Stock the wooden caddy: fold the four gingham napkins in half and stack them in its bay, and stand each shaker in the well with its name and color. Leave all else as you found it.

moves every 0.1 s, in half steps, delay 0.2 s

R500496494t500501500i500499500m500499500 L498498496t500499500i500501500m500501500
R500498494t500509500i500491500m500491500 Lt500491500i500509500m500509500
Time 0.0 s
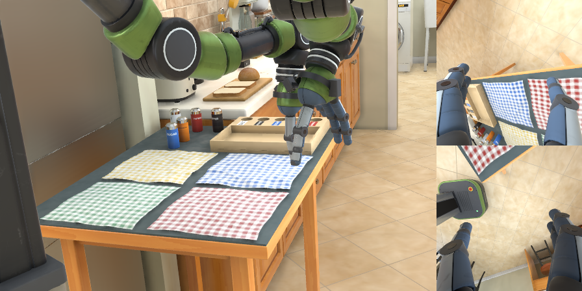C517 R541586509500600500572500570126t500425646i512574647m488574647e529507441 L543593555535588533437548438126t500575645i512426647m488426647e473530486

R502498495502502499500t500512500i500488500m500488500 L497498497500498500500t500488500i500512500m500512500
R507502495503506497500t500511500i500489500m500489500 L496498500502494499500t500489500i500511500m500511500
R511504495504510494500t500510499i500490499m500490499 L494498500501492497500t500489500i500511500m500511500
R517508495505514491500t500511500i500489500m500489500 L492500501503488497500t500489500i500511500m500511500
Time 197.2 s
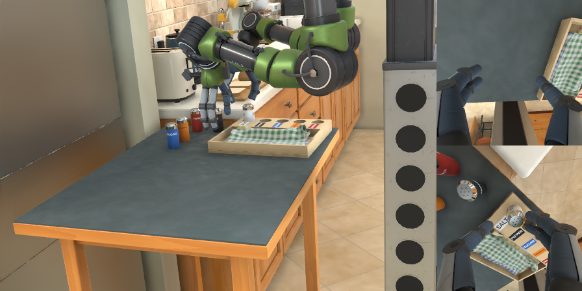C517 R510603717500600500591500541054t500464645i512535647m488535647e578554655 L493592612504600508541491591092t500555646i512447647m488446647e551554540

R434500513
R436504512
R441518509
R449532508
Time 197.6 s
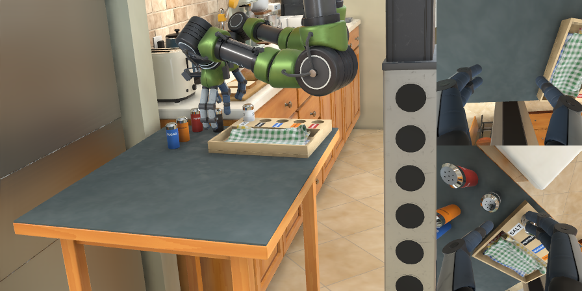C517 R498603719500600500591500540054t500464645i512535647m488535647e571553662 L492592612504600508541491591092t500555646i512447647m488446647e551554540

R467546503
R483550501
R494548500
R500540500
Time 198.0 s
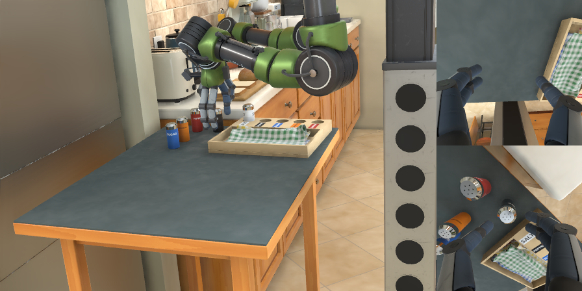C517 R489608721500600500591500540054t500464645i512535647m488535647e566552666 L492592612504600508541491591092t500555646i512447647m488446647e551554540

R502530499
R503520497
R501512497
hold
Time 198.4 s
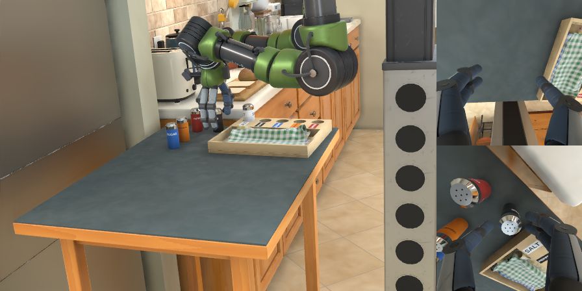C517 R488616721500600500591500541054t500464645i512535647m488535647e565552667 L493592612504600508541491591092t500555646i512447647m488446647e551554540

R502500499
hold
hold
hold
Rt500504500i500496500m500496500
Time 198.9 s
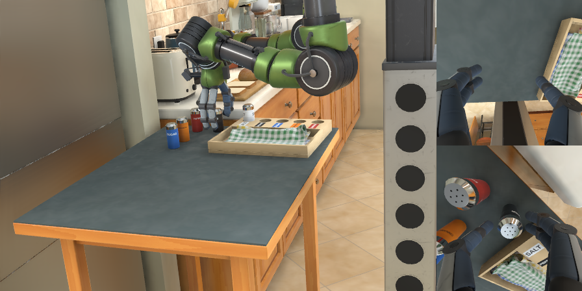C517 R488617721500600500591500541053t500464645i512535647m488535647e565552667 L493592612504600508541491591092t500555646i512447647m488446647e551554540

Rt500505500i500495500m500495500
Ri500495500
Rt500505500i500495500m500495500
Rt500505500i500495500m500495500
Rt500505500i500494500m500495500
Rt500505500i500495500m500495500
Rt500505500i500495500m500495500
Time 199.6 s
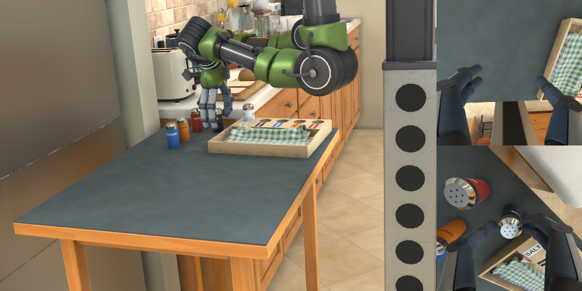C517 R488617721500600500591500541040t500471645i512528647m488528647e565552667 L493592612504600508541491591092t500555646i512447647m488446647e551554540

Rt500505500i500494500m500495500
Rt500499500i500499500m500495500
Rt500503499i500497499m500498499
Rt500508498i500494498m500495499
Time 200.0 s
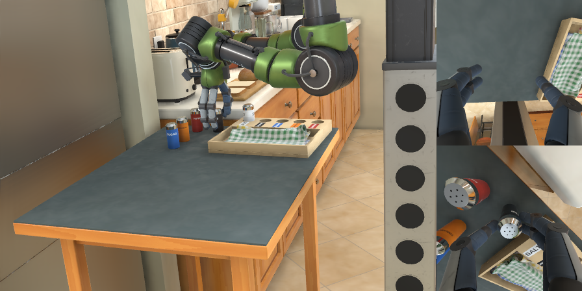C517 R488617721500600500591500540032t500475646i512524647m488524647e565552667 L493592612504600508541491591092t500555646i512447647m488446647e551554540

Rt500514496i500490497m500493498
Rt500515495i500490497m500491497
Ri500489497m500490497
Rt500513496i500488497
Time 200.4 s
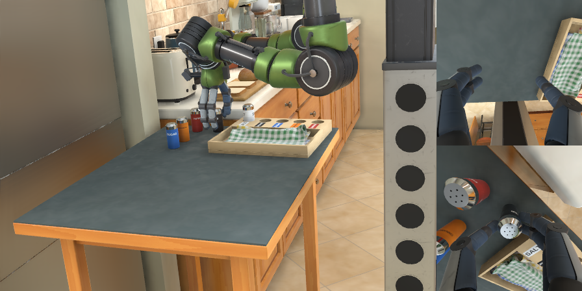C517 R488617721500600500591500541030t500476645i512524647m488523647e565552667 L493592612504600508541491591092t500555646i512447647m488446647e551554540

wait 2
R501494497
R501488497
R501478497
R502468499
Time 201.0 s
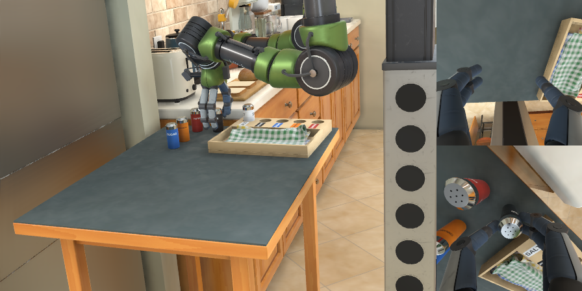C517 R488617721500600500591500540030t500476645i512524647m488523647e565552667 L493592612504600508541491591092t500555646i512447647m488446647e551554540

R504458498
R504448498
R506440498
R509436496
